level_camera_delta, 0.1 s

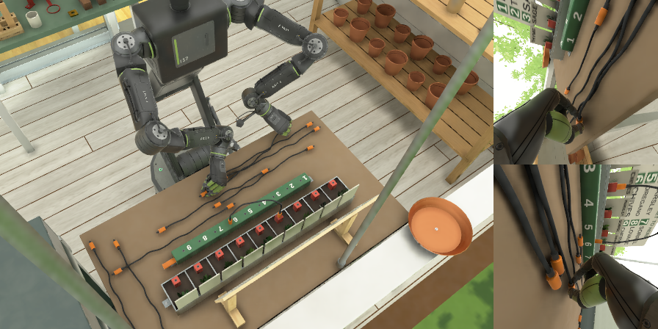R -115 1391 748, -63 65 -42, 54 -2 -84, 0, tips 14 35 124, 17 57 125, 6 44 65, -9 41 58, -21 40 53. L 191 1386 1035, 45 82 35, -63 1 78, 1, tips 15 -35 124, 16 -58 125, 7 -44 64, -10 -41 58, -21 -40 52. Base. Camera 2206, 2 85 53, 100 -3 0

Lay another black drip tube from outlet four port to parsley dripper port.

R506488505510500485499t506529487i505472486m500500499r499501498l500501499 L494488495490500512499t503475489i504524489m500499499r500500500l500500499 B500500500
